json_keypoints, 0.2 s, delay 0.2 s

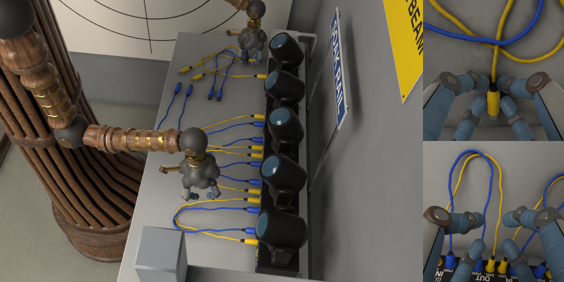R 544 -306 159, 8 1 -100, 57 82 6, 43, tips 0 -31 179, 32 0 179, 1 31 179, -31 0 179. L 667 476 18, 0 0 -100, -69 73 0, 25, tips 0 20 179, 22 0 179, 1 -25 179, -26 1 179. Base. Camera 632 -955 1391, -5 57 -82, 99 12 2
{"right": {"points": [534.3, -308.0, 278.5, 526.5, -331.9, 157.1, 562.4, -280.7, 160.8], "thumb": [0.0, -31.4, 178.8], "index": [31.7, -0.4, 178.7], "middle": [0.6, 30.8, 178.8], "ring": [-31.1, -0.3, 179.0]}, "left": {"points": [666.3, 475.9, 138.1, 651.3, 492.3, 18.1, 682.2, 459.6, 18.2], "thumb": [0.0, 20.0, 178.8], "index": [21.8, 0.1, 178.7], "middle": [0.9, -24.7, 178.9], "ring": [-25.6, 0.6, 178.8]}, "base": [0.0, 0.0, 0.000]}

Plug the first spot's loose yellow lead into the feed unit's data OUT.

{"right": {"points": [534.2, -307.7, 278.8, 526.4, -331.7, 157.3, 562.4, -280.2, 161.2], "thumb": [0.0, -30.9, 178.1], "index": [31.6, 0.3, 178.3], "middle": [0.5, 31.2, 178.9], "ring": [-30.9, -0.1, 178.9]}, "left": {"points": [665.6, 475.8, 135.1, 651.3, 491.2, 15.1, 680.2, 460.6, 15.1], "thumb": [0.0, 16.7, 178.1], "index": [17.8, -0.1, 178.0], "middle": [-0.2, -22.7, 178.1], "ring": [-23.0, 0.4, 178.0]}, "base": [0.1, 0.1, 0.000]}
